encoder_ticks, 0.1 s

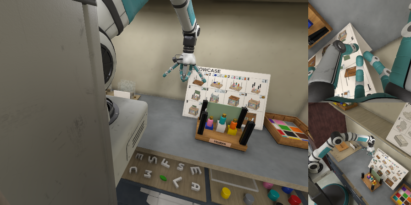R joints 15 47 71 0 62 -13, 698 -178 229, -1 -1 -100, 100 -4 0, 17, tips 0 -17 146, 113 -37 129, 10 13 146, -9 13 147, -112 -37 129. Torso joints 824. Base. Camera -141 -190 486, 87 19 -46, 24 -97 6
2224,2588,2856,2043,2749,1903,17,0,-17,146,113,-37,129,10,13,146,-9,13,147,-112,-37,129,824,0,0,2048

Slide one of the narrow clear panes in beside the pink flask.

2208,2589,2856,2047,2745,1913,17,0,-17,146,113,-37,129,10,13,146,-9,13,147,-112,-37,129,824,0,0,2048
